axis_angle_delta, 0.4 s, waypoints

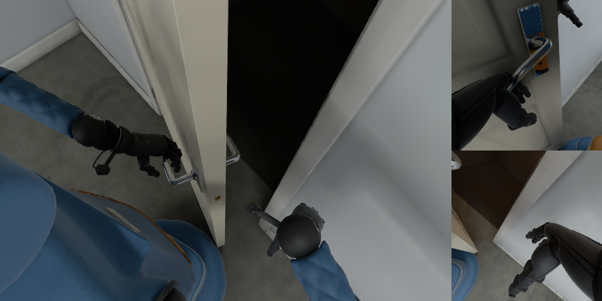R 285 -323 1034, -31 4 -95, 92 -26 -31, 96, tips 17 -13 122, 29 106 123, 6 107 125, -18 107 121. L 291 23 968, -16 -32 -93, -75 65 -10, 34, tips 17 -23 124, 26 -76 125, 6 -71 124, -15 -72 121. Camera 119 -252 1833, 32 17 -93, 49 -87 0

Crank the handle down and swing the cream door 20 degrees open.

right position: -0.3 0.2 0.1; rotation: -0.64 -0.75 0.14 0.2
left position: 0.2 2.7 2.9; rotation: 0.67 -0.74 0.01 13.7; gripper: 3.0; thumb: 0.0 0.0 0.0; index: -0.1 0.9 -0.1; middle: 0.0 0.0 0.0; ring: 0.0 0.0 0.0
